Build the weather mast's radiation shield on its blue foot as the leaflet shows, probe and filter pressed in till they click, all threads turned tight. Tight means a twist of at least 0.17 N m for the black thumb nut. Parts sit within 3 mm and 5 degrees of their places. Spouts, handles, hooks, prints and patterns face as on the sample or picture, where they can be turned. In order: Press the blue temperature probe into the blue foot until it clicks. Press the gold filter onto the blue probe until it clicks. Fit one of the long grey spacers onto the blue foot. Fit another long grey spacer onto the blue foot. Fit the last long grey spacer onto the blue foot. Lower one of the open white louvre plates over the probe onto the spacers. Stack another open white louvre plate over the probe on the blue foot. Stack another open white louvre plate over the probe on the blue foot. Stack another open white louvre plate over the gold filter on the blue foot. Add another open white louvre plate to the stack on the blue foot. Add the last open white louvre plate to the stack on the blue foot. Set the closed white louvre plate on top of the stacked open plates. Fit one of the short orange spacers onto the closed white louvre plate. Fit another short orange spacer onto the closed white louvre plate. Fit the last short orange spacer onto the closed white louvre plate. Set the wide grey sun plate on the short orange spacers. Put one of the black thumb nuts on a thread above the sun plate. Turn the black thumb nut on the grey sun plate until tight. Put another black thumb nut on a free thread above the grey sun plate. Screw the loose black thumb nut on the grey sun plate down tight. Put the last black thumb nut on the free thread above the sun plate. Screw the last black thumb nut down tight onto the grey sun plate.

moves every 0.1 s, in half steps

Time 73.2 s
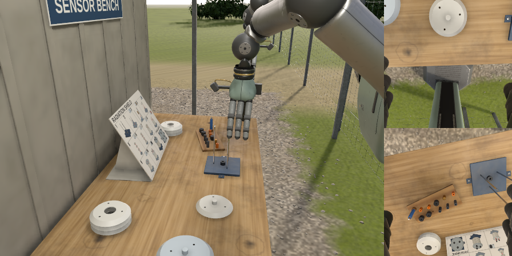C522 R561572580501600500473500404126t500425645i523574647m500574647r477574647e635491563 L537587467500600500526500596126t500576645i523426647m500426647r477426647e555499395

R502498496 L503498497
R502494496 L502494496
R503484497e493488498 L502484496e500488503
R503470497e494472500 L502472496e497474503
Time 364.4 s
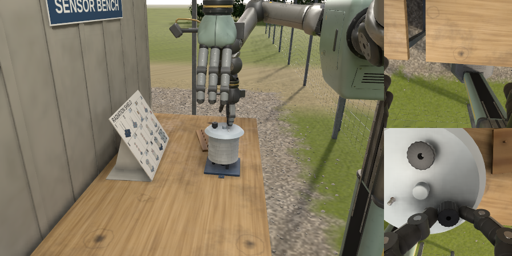C522 R540615550501600504501496600022t500480645i523601631m500520647r477602629e570507604 L512542410499600501516500599126t500576645i523426647m500426647r477426647e572466365

R503500503499604498500t500516493i500498502m500473487r500496503e500510500
R503498503499606498500t500524488i500495504m500462478r500493506
R503498503500608500500i500493505m500464479r500493505
R504498502500608500500t500525488i500493505m500464480r500494505
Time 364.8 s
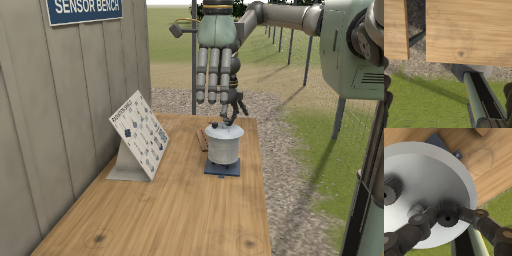C522 R540615550504600502571496570017t500481644i523594636m500516646r477595635e571510605 L512542410499600501516500599126t500576645i523426647m500426647r477426647e572466365

R504496502500608500500i500493505r500494505
R504496502500608500500i500493504r500493504e508506509
R504498502500606500500i500493504
R504498502500606500500i500494504r500495503
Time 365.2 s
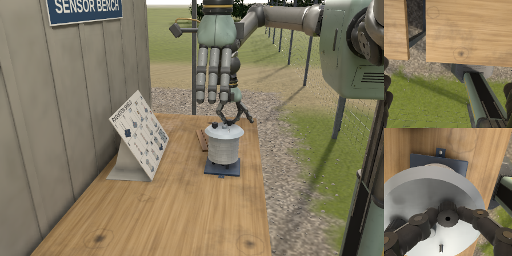C522 R540615550503600499600497496017t500481644i523586641m500516646r477588640e573513607 L512542410499600501516500599126t500576645i523426647m500426647r477426647e572466365

R504496502499606498500i500493504r500493504
R506496500499606498500
R506496500500608500500i500498501r500494503e508506506
R506496500500604500500i500499500r500496502
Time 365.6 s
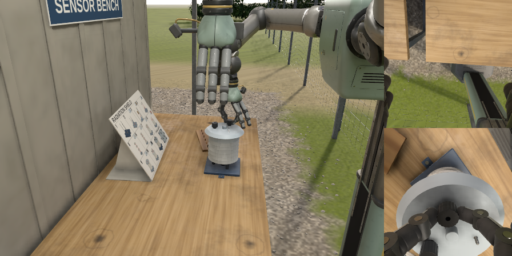C522 R540615550501600497568497426017t500481644i523581644m500516646r477582644e576516609 L512542410499600501516500599126t500576645i523426647m500426647r477426647e572466365

R506496500500606500500i500499500r500497501
R504496499499608498500r500497501
R504496499499606498500i500497501r500497501e503508503
R504496499500602500500t500520491i500498501m500470485r500499500
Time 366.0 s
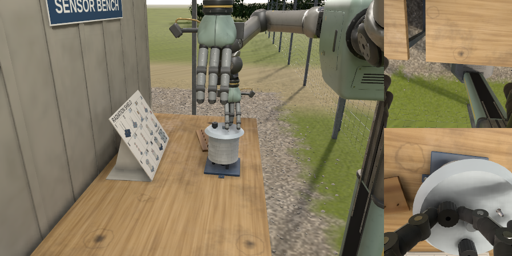C522 R540615550499600497495497400017t500481644i523579644m500517646r477578645e577518610 L512542410499600501516500599126t500576645i523426647m500426647r477426647e572467365

R504496499500582500500t500508498i500499500m500488496r500501500
R504496499498554501500t500499500i500502499m500499500
R504496499498526501500i500502499m500500499
R504498499500508500500t500499499m500500499
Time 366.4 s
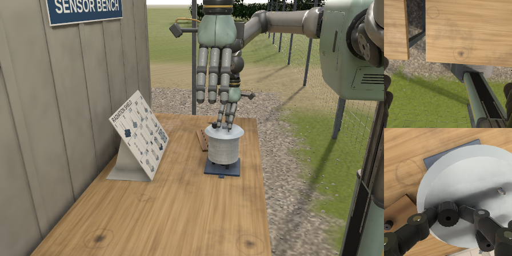C522 R540615550497600497461496408022t500479645i523580644m500519647r477579645e578519611 L512542410499600501516500599126t500576645i523426647m500426647r477426647e572467365

Rm500500499
Rt500498500m500501500
Rt500496500m500503500
R500498500500496500500t500496500
R501498502500468500500t500498500i500504498r500504498e495490497
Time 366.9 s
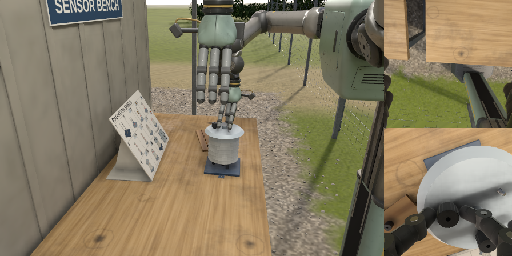C522 R540615550498600497462497408027t500476644i523580644m500521646r477579645e578519611 L512542410499600501516500599126t500576645i523426647m500426647r477426647e572467365

R503498500500434500500t500499500i500512493m500502500r500513492
R503498500501408502500i500514492r500514492
R504500502501392502500i500513491r500513491
R501500502500386500500i500511492r500512491e492488497
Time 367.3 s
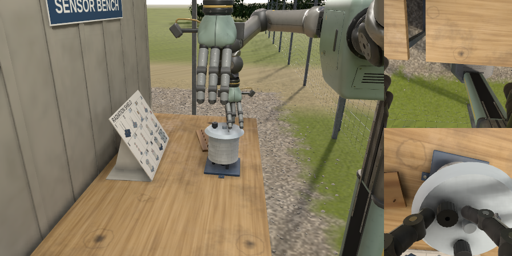C522 R540615550500600497525497403029t500476644i523593637m500523646r477592637e577518610 L512542410499600501516500599126t500576645i523426647m500426647r477426647e572466365

R501498502500384500500i500509493r500509493
R501498502501384502500r500507495
R503500500501382502500r500504497e486486491
R502498499500384500500
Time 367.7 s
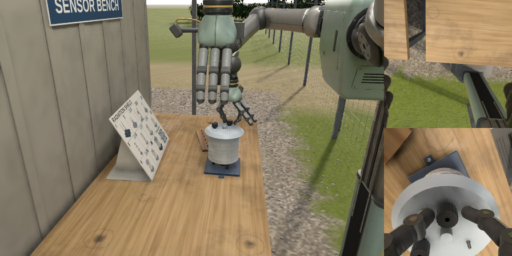C522 R540615550503600498590497457030t500476644i523601630m500523646r477602630e575515609 L512542410499600501516500599126t500576645i523426647m500426647r477426647e572466365

R500498500500384500500i500501499
R503500500501386502500e484482485
R503498500501386502500
R502498499501384502500
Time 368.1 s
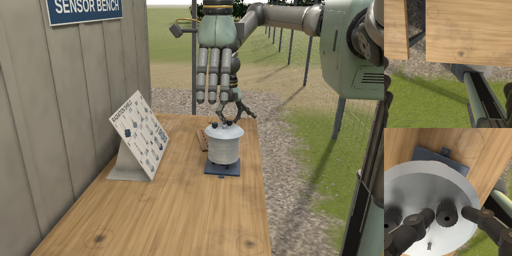C522 R540615550504600501591496541030t500476644i523602629m500523646r477603629e572511606 L512542410499600501516500599126t500576645i523426647m500426647r477426647e572466365

R502498499500384500500
R502498499500382500500
R503498500500382500500e492484491
R503498500500384503500
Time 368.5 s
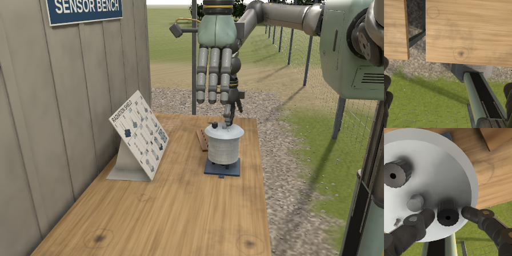C522 R540615550503600503526496596030t500476644i523602629m500523646r477603629e570508604 L512542410499600501516500599126t500576645i523426647m500426647r477426647e572466365

R502498499500390503500m500499500
R503500500500418500500t500504500m500496500e496488495
R503500500500456500500
R501498502500498500500m500496500
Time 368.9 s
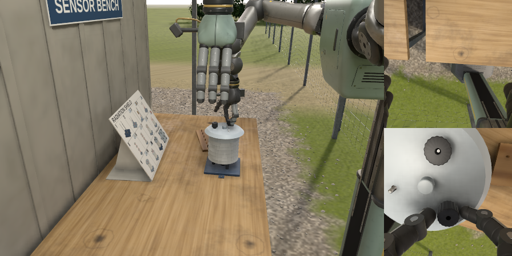C522 R539615550500600504466497594025t500478644i523602629m500521646r477603629e570506604 L512542410499600501516500599126t500576645i523426647m500426647r477426647e572466365

R504500502500532500500t500504500m500495500
R503498500500566500500t500504500
R501498502500592500500t500502500m500496499
R503498503500604500500t500511496i500496503m500481492r500497502e501512502
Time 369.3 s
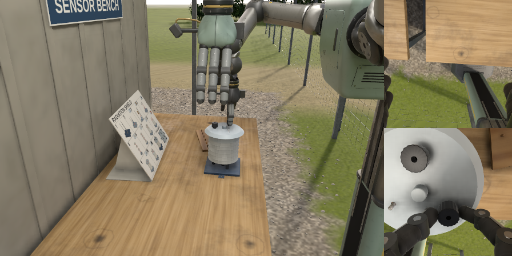C522 R539615550502600504510496599021t500480645i523602629m500519647r477603629e570508604 L512542410499600501516500599126t500576645i523426647m500426647r477426647e572466365

R504500502499606498500t500520491i500494505m500468483r500494505
R503498500499606498500t500525488i500494505m500464479r500494505
R503498500500608500500i500494505m500465480r500494505e505512509
R504498502500608500500t500525488i500494505m500464480r500494505
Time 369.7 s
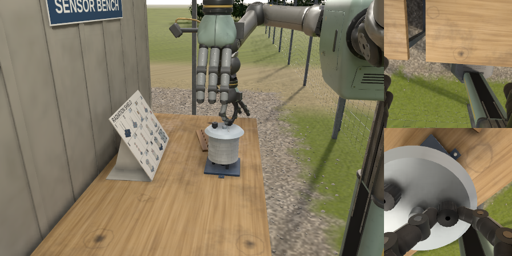C522 R540615550504600501579496562017t500481644i523596634m500516646r477597634e572511606 L512542410499600501516500599126t500576645i523426647m500426647r477426647e572466365

R504498502500606500500i500493505r500493505
R504498502500606500500i500493504r500493505e508512506
R504496502500608500500i500493504
R504496502499606498500i500493504r500495503
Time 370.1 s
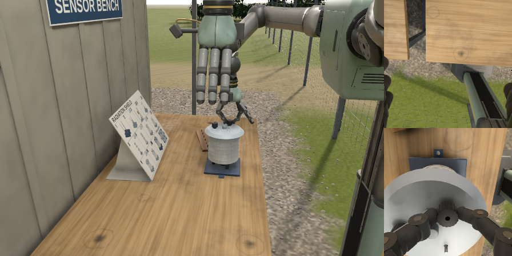C522 R540615550503600499599497486017t500481644i523588640m500516646r477589640e574514608 L512542410499600501516499599126t500576645i523426647m500426647r477426647e572467365

R504498502499604498500i500493504m500465480r500497502e509512508
R506498500500606500500i500493504
R506496500500606500500i500494503r500498501
R504496499500608500500r500499500e505508506
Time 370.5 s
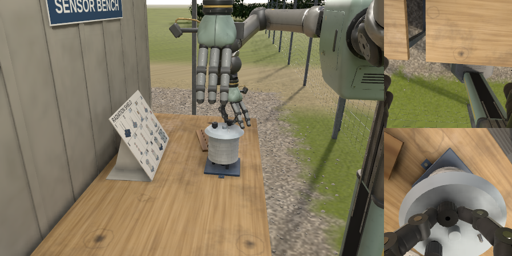C522 R540615550501600497560497420017t500481644i523581644m500516646r477586642e576517610 L512542410499600501516500599126t500576645i523426647m500426647r477426647e572467365

R504498499499606498500
R504496499499606498500i500498501r500498501
R504496499500602500500t500520491i500499500m500471485r500497501e501504502
R504498499500582500500t500508498m500488496r500499501
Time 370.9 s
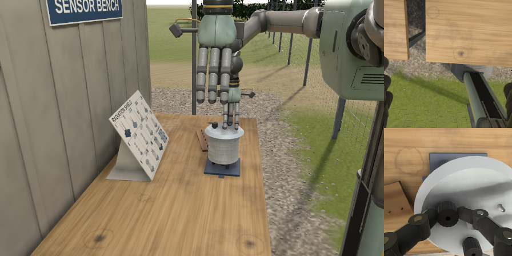C522 R540615550499600497485497401017t500481644i523578645m500516646r477584643e577518611 L512542410499600501516500599126t500576645i523426647m500426647r477426647e572467365

R504496499500552500500t500499500i500501500m500499500r500501500
R504496499500526500500m500501500r500502499
Rt500499499i500501500
Rm500500499
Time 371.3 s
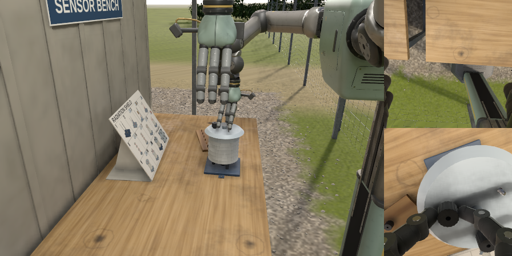C522 R540615550498600497461497408022t500479644i523579645m500519647r477584642e578519611 L512542410499600501516500599126t500576645i523426647m500426647r477426647e572467365

Rt500498499m500501499
Rt500497500m500502499
R501498502498496501500t500496500
R501500502498470501500t500498500i500506497m500503500r500504498
R503500500500436500500t500499501i500513493r500511493
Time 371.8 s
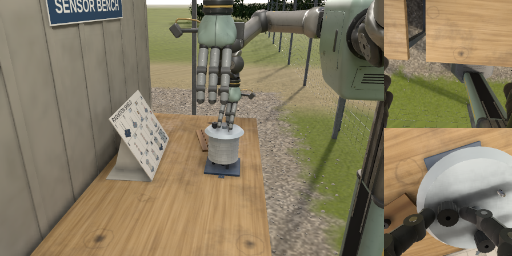C522 R540615550498600497470496405027t500476644i523580645m500521646r477586642e578519611 L512542410499600501516500599126t500576645i523426647m500426647r477426647e572467365

R503498500501408502500i500517489m500502501r500512492e493490492
R501498502501392502500i500516489r500509493
R501498502501384502500i500512491r500507494
R503500500501384502500t500499500r500506495e488488489
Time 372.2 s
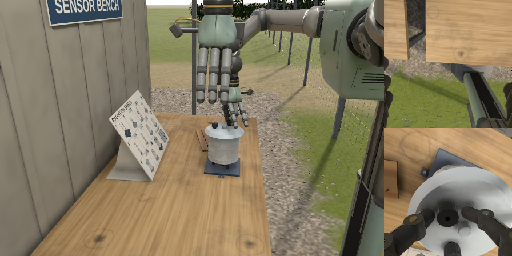C522 R540615550501600496545496411030t500476645i523599633m500523647r477597634e577517610 L512542410499600501516500599126t500576645i523426647m500426647r477426647e572466365

R501498502501384502500i500504497
R501498502500384500500r500503497
R503498500500382500500e484486485
R502498499501382502500i500502498
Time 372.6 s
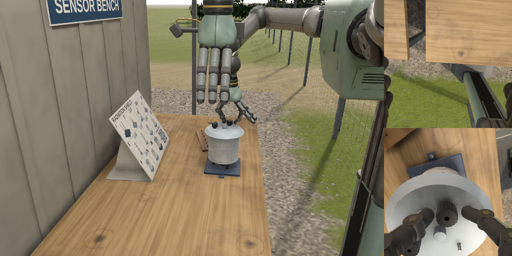C522 R540615550504600498597496477031t500475645i523601631m500523647r477600631e574514608 L512542410499600501516500599126t500576645i523426647m500426647r477426647e572467365

R500498500501384502500r500504496
R503500500501384502500r500504496e487486488
R503500500500384500500r500504496
R502498499500384500500r500504496
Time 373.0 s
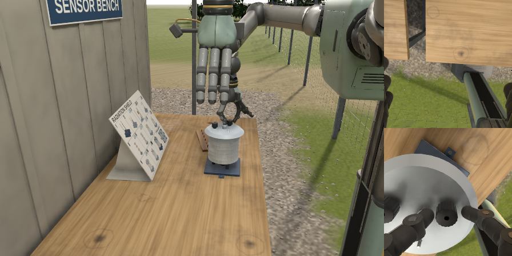C522 R540615550504600501580496560031t500475645i523601631m500523647r477599632e572511606 L512542410499600501516500599126t500576645i523426647m500426647r477426647e572467365

R502498499501384502500r500504496e489484491
R502500499501386502500r500504496
R502500499500384500500
R503498500500386500500t500501500i500502498m500499500e496484493
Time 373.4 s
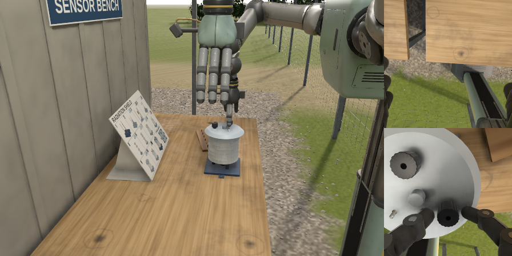C522 R539615550502600504505496600030t500475645i523601631m500523647r477598633e570508604 L512542410499600501516500599126t500576645i523426647m500426647r477426647e572466365

R503498500498418501500t500504500m500495500
R503498500500456500500t500508500r500504496
R503498500500498500500t500504500m500495500
R504498502500532500500t500504500m500498500
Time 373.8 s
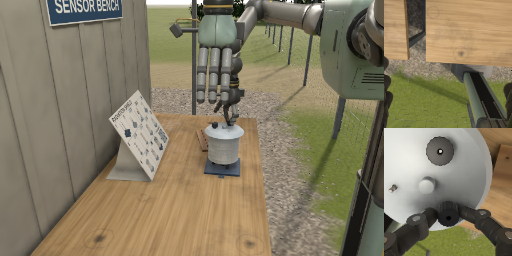C522 R539615550500600504469496595022t500480645i523600631m500520647r477598633e570506603 L512542410499600501516500599126t500576645i523426647m500426647r477426647e572466365

R503500503500566500500t500502499m500494498
R501500502500594500500t500512496i500499500m500480492r500502498
R501498502500604500500t500521490i500497503m500467483r500499501e501510504
R503498500500608500500t500525488i500494505m500464480r500496503
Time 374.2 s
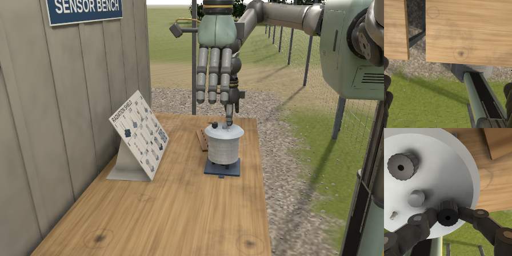C522 R540615550502600503530496595018t500481644i523598634m500517646r477597634e571509604 L512542410499600501516500599126t500576645i523426647m500426647r477426647e572466365

R503498500500606500500t500526488i500494504m500464480r500495504
R504498502500606500500t500525488i500494504r500495504e507510508
R504498502500604500500i500495503r500494504
R504498502500606500500i500493504r500496503
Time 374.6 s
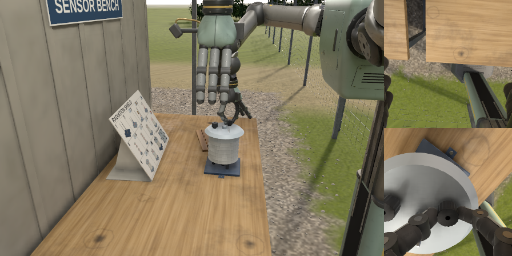C522 R540615550504600501589496545017t500481644i523591638m500516646r477591638e572511606 L512542410499600501516499599126t500576645i523426647m500426647r477426647e572466365

R504498502497606500500
R504498502497608500500i500493504r500497501e513510512
R504498502500606500500i500493504r500499500
R506496500502608499500
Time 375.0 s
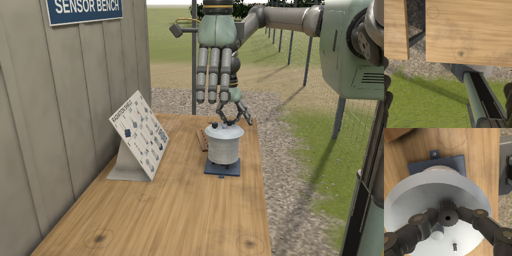C522 R540615550503600498595497468017t500481644i523583643m500517646r477587641e575514608 L512542410499600501516500599126t500576645i523426647m500426647r477426647e572466365

R506496500500606500500i500496502r500495502
R506498500499606498500e509510508
R506498500499608498500r500493504
R506496500500606500500i500498500r500494503
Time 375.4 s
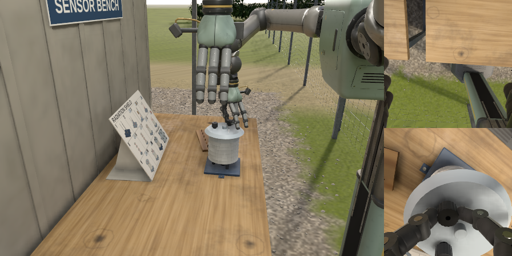C522 R540615550501600496542496410017t500481644i523579645m500516646r477582643e577517610 L512542410499600501516500599126t500576645i523426647m500426647r477426647e572466365

R504496499500606500500e503506503
R504498499500602500500t500520491i500499500m500470485
R504496499500582500500t500508498i500501500m500488496r500501499
R504496499500552500500t500499500m500500501r500503499
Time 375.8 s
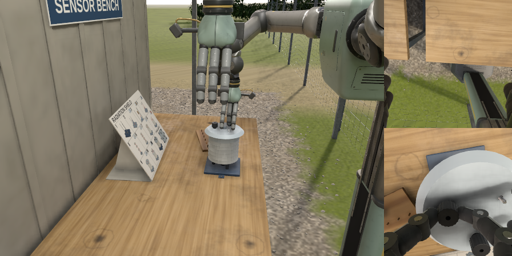C522 R540615550498600497472497404018t500481644i523578645m500517646r477578645e578519611 L512542410499600501516500599126t500576645i523426647m500426647r477426647e572467365

R504498499500526500500i500501500m500501500
hold
Rt500499500m500500499
Rt500498499m500501499
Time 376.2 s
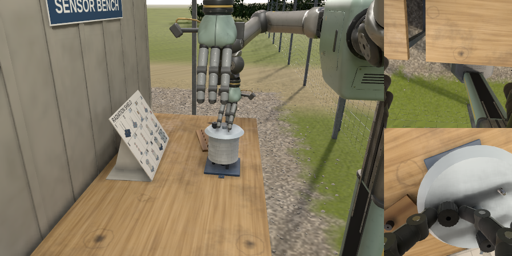C522 R540615550498600498461497408023t500479645i523579645m500519647r477582644e578519611 L512542410499600501516500599126t500576645i523426647m500426647r477426647e572467365

Rt500496499m500503499
hold
R501498502500478500500t500498500i500505497m500503500r500505497
R501498502500444500500t500499501i500513492r500512493
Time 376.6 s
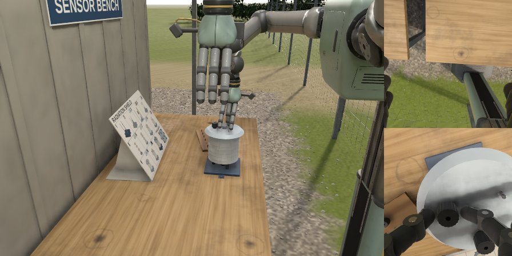C522 R540615550498600497473497404028t500476644i523581643m500522646r477584643e578519611 L512542410499600501516500599126t500576645i523426647m500426647r477426647e572467365

R501498502500414500500i500516491r500513492e495488497
R503498500500396500500i500516489r500513491
R503498500498386501500i500512491r500509493
R503500500501384502500r500508493e490488495
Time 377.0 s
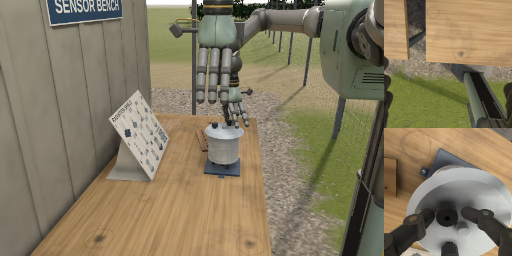C522 R540615550501600496549496413029t500475645i523597634m500523646r477598633e577517610 L512542410499600501516500599126t500576645i523426647m500426647r477426647e572466365

R501500502501384502500i500505495
R500498500501384502500t500499500
R503498500500384500500e485488486
R503498500500382500500
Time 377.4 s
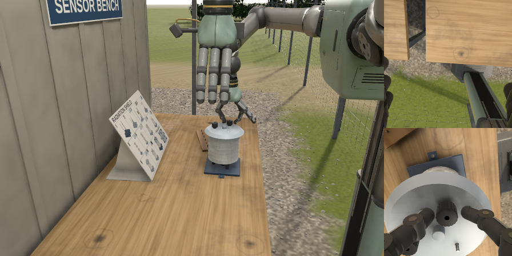C522 R540615550504600498598496481030t500475645i523598633m500523646r477602629e575514608 L512542410499600501516500599126t500576645i523426647m500426647r477426647e572466365

R501498502501384502500
R500498500501384502500e484484485
R502498499500386500500
R502498499500384500500
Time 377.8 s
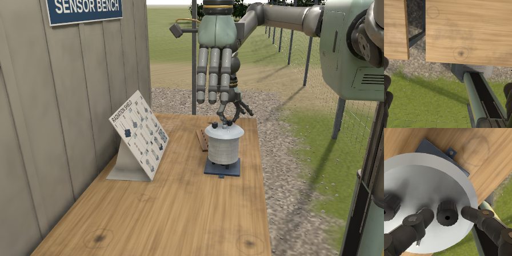C522 R540615550504600501578496563030t500475645i523598633m500523646r477602629e572511606 L512542410499600501516500599126t500576645i523426647m500426647r477426647e572467365

R502498499500384503500e489482488
R503500500500382503500
R503500500501382502500
R504500499500382500500
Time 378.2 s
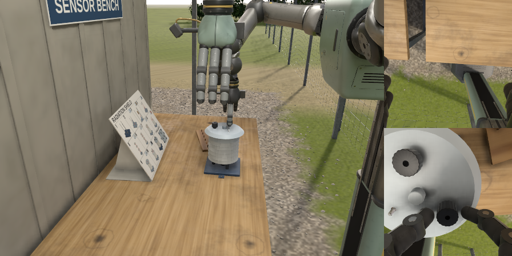C522 R540615550501600504501496600030t500475645i523598633m500523646r477602629e570508604 L512542410499600501516500599126t500576645i523426647m500426647r477426647e572466365

R502498499500408500500t500503500m500497500e495486491
R503498500501442502500t500507500m500496500
R503498500500484500500t500509500
R503498500500522500500t500504500m500496500
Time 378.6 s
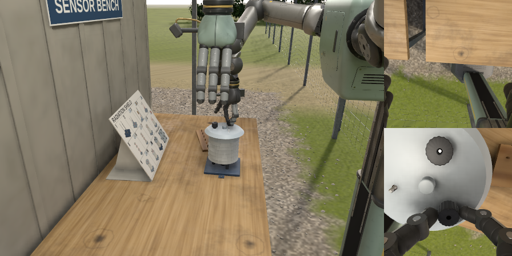C522 R539615550500600504470497595022t500480645i523598633m500520646r477602629e570506603 L512542410499600501516499599126t500576645i523426647m500426647r477426647e572467365

R501500502500558500500m500501500
R503500503500586500500t500508497i500503497m500485495r500498502
R503498503499602498500t500518492i500501500m500472487r500495504
R503498503499608498500t500525488i500497502m500463480r500494505e504510507
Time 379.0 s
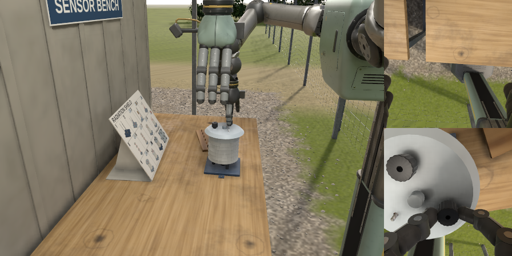C522 R540615550503600503533496594018t500481644i523597634m500517646r477599632e571509604 L512542410499600501516500599126t500576645i523426647m500426647r477426647e572467365

R504498502500608500500t500525488i500495504m500466481r500494505
R504498502500608500500t500526488i500494505m500466481r500494505
R504498502500608500500i500493505r500493505
R504498502500606500500i500495503r500493504e508510509
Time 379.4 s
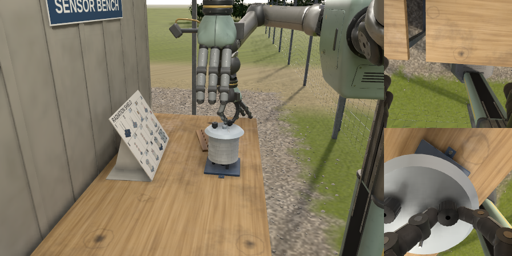C522 R540615550504600500591496541017t500481644i523590639m500517645r477592637e572512606 L512542410499600501516500599126t500576645i523426647m500426647r477426647e572466364

R504498502500606500500i500497502r500493504
R504498502499606498500i500496502r500493504
R504498502499604498500i500495503r500493504
R506498500500606500500i500496502r500493504e508508506
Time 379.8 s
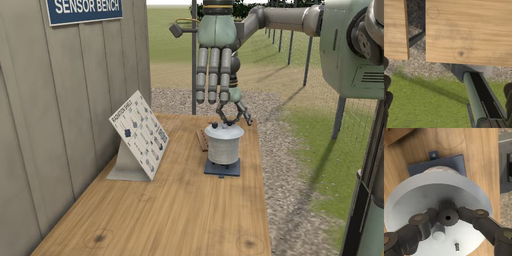C522 R540615550503600498593496463017t500481644i523585642m500517646r477584642e575515608 L512542410499600501516500599126t500576645i523426647m500426647r477426647e572466364

R506498500500606500500i500496502r500493503
R506496500499606498500
R506496500499606498500i500497501r500497502
R504498499500606500500e505508503 Le494498505
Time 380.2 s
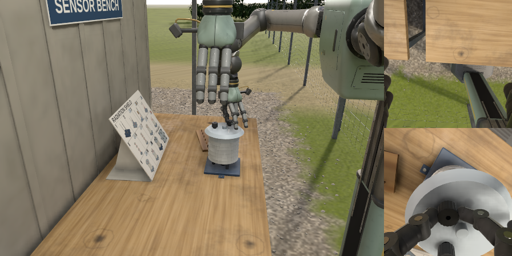C522 R540615550500600496538496408017t500482644i523581644m500517646r477579645e577517610 L512542410499600501516500599126t500576645i523426647m500426647r477426647e572466365

R504498499500604500500i500497501
R504496499500604500500t500524488i500497501m500467482
R504496499499588498500t500512495i500499501m500483493
R504498499497562500500t500499500i500501500m500499500e500502500
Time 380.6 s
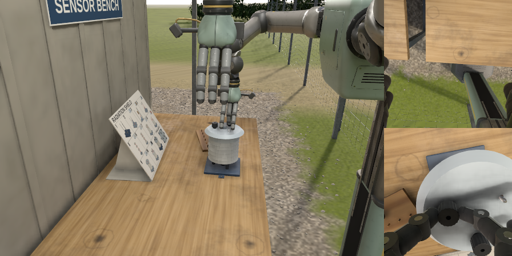C522 R540615550498600497470497405018t500481644i523579644m500518646r477578645e578519611 L512542410499600501516500599126t500576645i523426647m500426647r477426647e572466365

R504498499498534501500i500502499m500501500r500501499
Rt500499500
R504498499500502500500
R502498499t500499500m500500499
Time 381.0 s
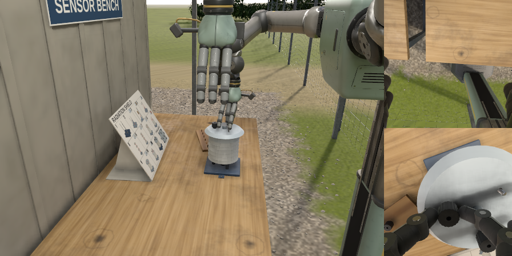C522 R540615550497600497461496408022t500479645i523581644m500520646r477579645e578519611 L512542410499600501516500599126t500576645i523426647m500426647r477426647e572466365

Rt500497500m500502500
Rt500497500m500503500
R503498500500484500500t500497500m500502500
R503498500501452502500i500506497r500506497
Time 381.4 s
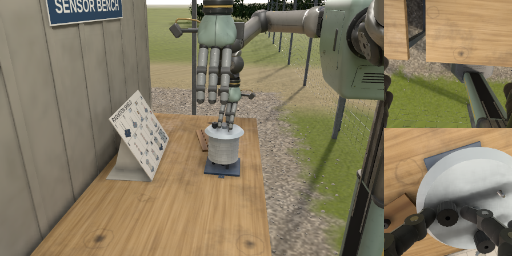C522 R540615550498600497470496405028t500476645i523581643m500522646r477579644e578519611 L512542410499600501516500599126t500576645i523426647m500426647r477426647e572466365

R501498502501420502500i500514492m500501500r500513493
R501498502500398500500i500516490r500514492e493488498
R503500500500388500500i500513491r500513491
R503498500501386502500i500509493m500501500r500512491
